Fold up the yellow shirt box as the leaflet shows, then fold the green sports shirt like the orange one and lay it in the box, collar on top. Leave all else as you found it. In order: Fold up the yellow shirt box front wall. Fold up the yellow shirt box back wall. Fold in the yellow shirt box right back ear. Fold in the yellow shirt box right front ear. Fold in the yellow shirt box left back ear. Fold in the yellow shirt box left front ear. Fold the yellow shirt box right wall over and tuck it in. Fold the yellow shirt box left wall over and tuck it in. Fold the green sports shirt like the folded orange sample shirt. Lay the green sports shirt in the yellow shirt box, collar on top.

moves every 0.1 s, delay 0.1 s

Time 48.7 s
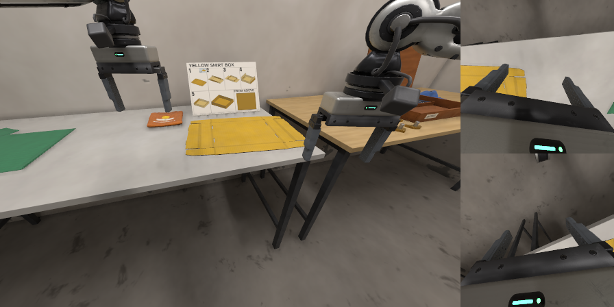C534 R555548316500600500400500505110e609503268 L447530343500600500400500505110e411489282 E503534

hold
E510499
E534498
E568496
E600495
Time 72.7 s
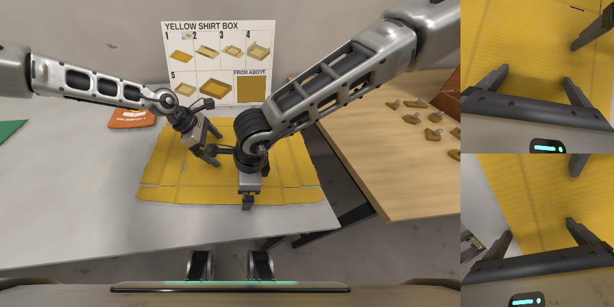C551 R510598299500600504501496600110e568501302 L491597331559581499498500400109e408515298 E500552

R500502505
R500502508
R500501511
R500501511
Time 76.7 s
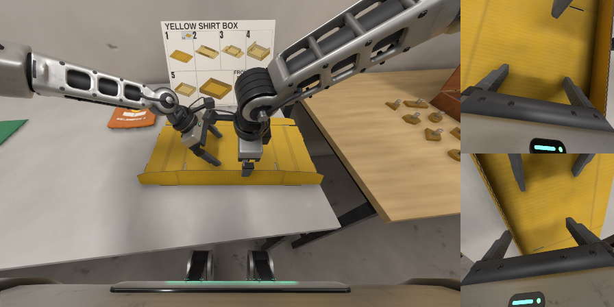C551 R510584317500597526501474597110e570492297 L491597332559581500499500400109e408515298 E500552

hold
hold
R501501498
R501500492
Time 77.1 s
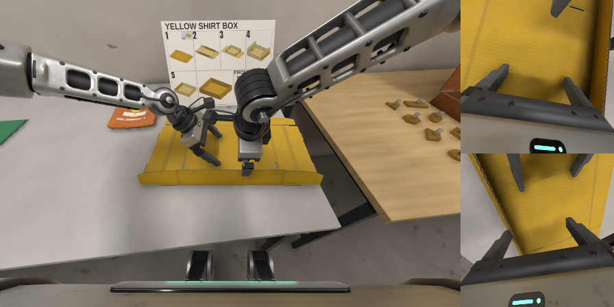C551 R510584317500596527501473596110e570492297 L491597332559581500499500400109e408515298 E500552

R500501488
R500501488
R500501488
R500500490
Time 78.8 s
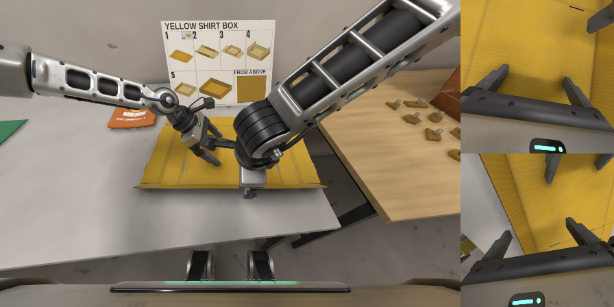C551 R510587303500596528500472596110e567490297 L491597332559581500499500400109e408514298 E500552

R502496523e507498498
R502495524
R501496521
R501499519
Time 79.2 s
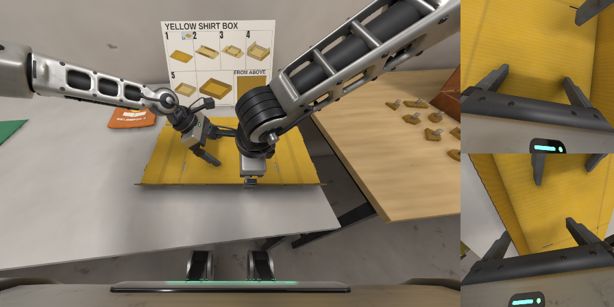C551 R511585310500596528500472596110e569490296 L491597332559581500499500400109e408515298 E500552

R501500519503500500500
R501503518
R501505517504500499500
R501507516504500499500
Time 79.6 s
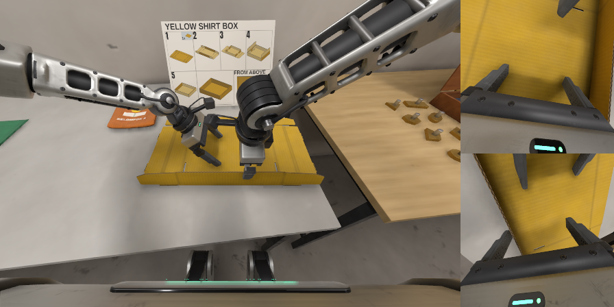C551 R511585316499596529500471596110e570491297 L491597332559581500499500400109e408515298 E500552

R501508514504500500500
R501509511504500500500
R501509509
R501509508
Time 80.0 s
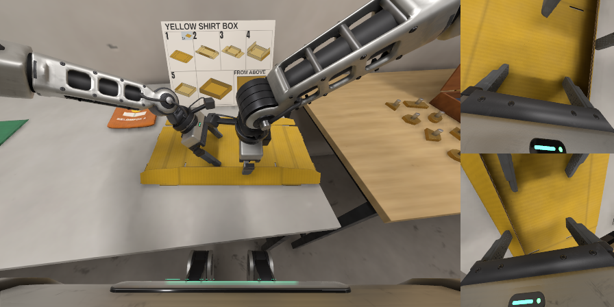C551 R511587321500595532500468595110e569493298 L491597332559581500499500400109e408515298 E500552

R501509508
R501509507503500499500
hold
hold
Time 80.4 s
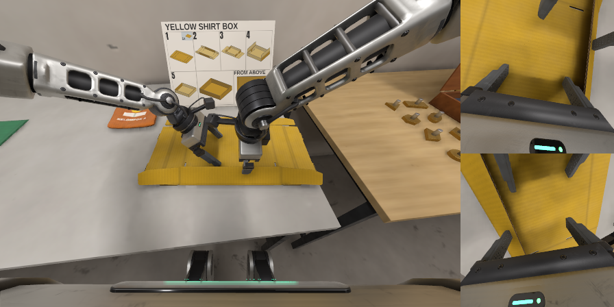C551 R511588321500595532500468595110e569494299 L491597332559581500499500400109e408515298 E500552

hold
hold
hold
hold
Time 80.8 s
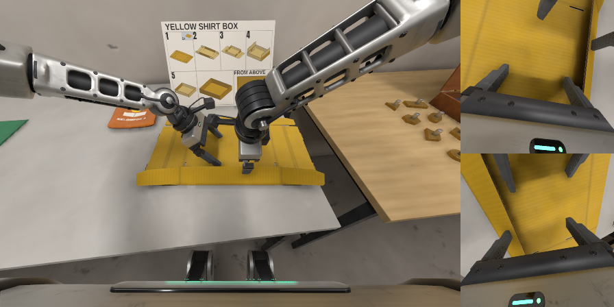C551 R511588322500595532500468595110e569494299 L491597332559581500499500400109e408515298 E500552

hold
R501506505
hold
hold
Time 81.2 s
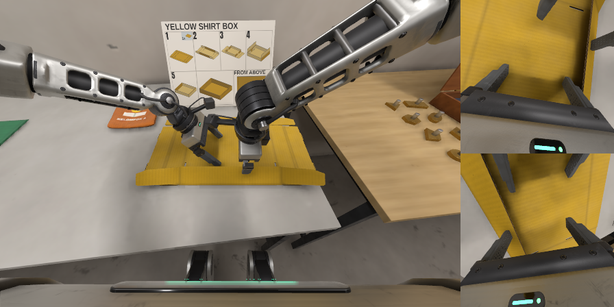C551 R511588322500595532500468595110e569494299 L491597332559581500499500400109e408515298 E500552

R501500501502500500500
R501495496501500500500
R501492490499500500500
R501492486498501500500e501491494
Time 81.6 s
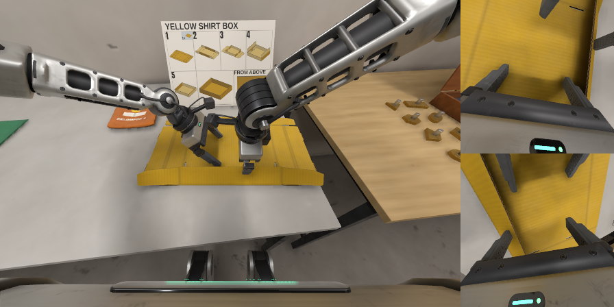C551 R511587320500595532500468595110e569493298 L491597332559581500499500400109e408515298 E500552

R501496485497500500500e499492495
R500499484496500500500e500496498
R500500486496500499500
R500500490496500499500
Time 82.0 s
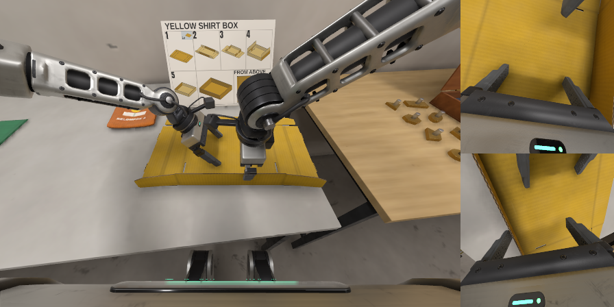C551 R511584313500596527501473596110e570490296 L491597332559581500499500400109e408514298 E500552

R500500495497500500500
hold
hold
hold
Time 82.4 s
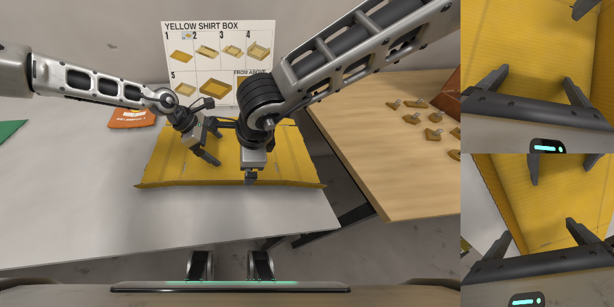C551 R511584310500597523501477597110e571490296 L491597332559581500499500400109e408515298 E500552

R505493498497500500500
R511486497494500500500
R518488509493500500500
R522495522492500500500
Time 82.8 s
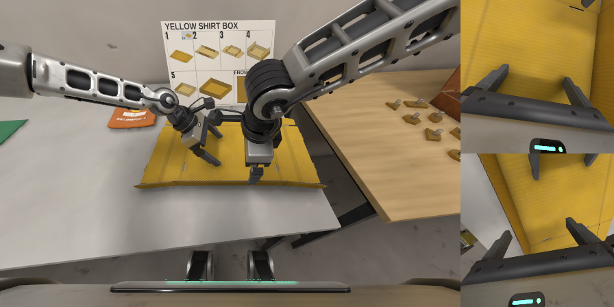C551 R514580310500598518500482598110e575489294 L491597332559581500499500400109e408515298 E500552

R524498528492500500500
R523499530493500500500
R516503533494500500500
R508506536495500500500
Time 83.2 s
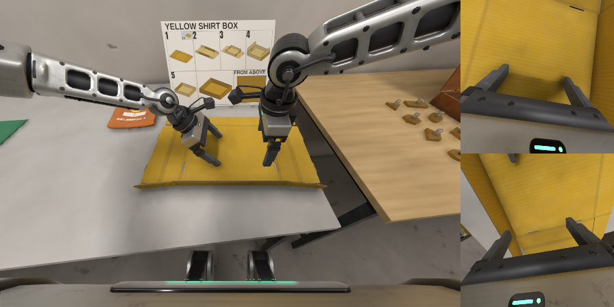C551 R524579322500600507501493600110e585494293 L491597332559581500499500400109e408514298 E500552

R503508538496500499500
R500509538496500500500e484514513
R499510538496500500500
R499510538497500500500
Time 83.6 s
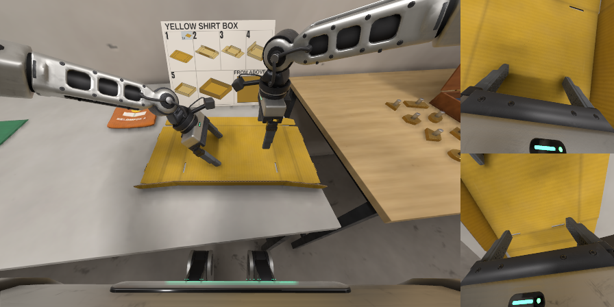C551 R525582338500600499501501600110e581501298 L491597332559581500499500400109e408515298 E500552

R495511537498500500500
R490512535499500500500
R483513533499500500500
R479514531
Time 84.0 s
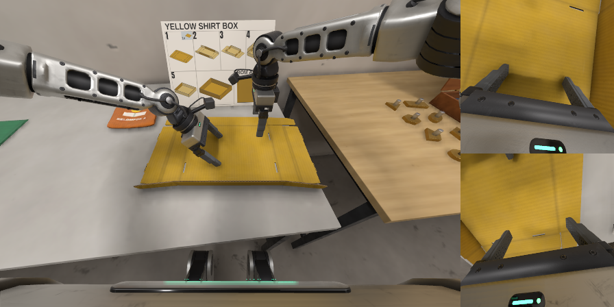C551 R522587353500600496501504600110e571510304 L491597332559581500499500400109e408515298 E500552

R479514529
R481514525
R485515516
R489515507
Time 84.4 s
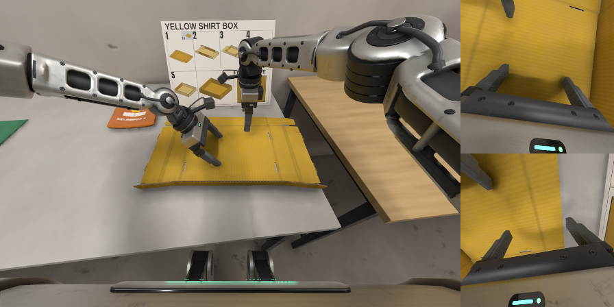C551 R514592364500600495500505600110e554521308 L491597332559581500499500400109e408515298 E500552

R495510503
hold
hold
hold
hold
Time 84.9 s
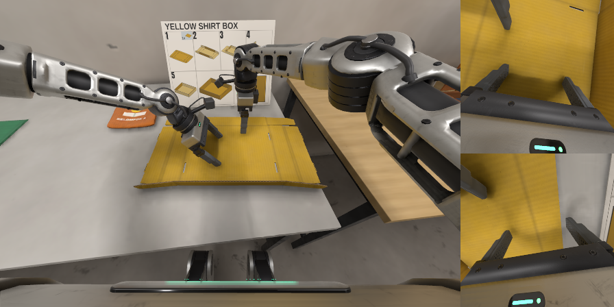C551 R512595365500600496501504600110e549525308 L491597332559581500499500400109e408515298 E500552

R500502501
R500504501
R500505501
R500504500
R500504500
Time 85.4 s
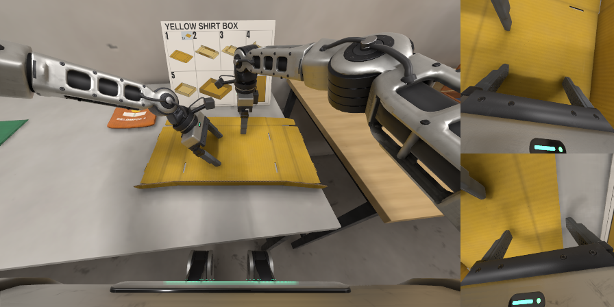C551 R512596365500600496501504600110e549526308 L491597332559581500499500400109e408515298 E500552

R500504501
R500504501
R500504500
R500504500
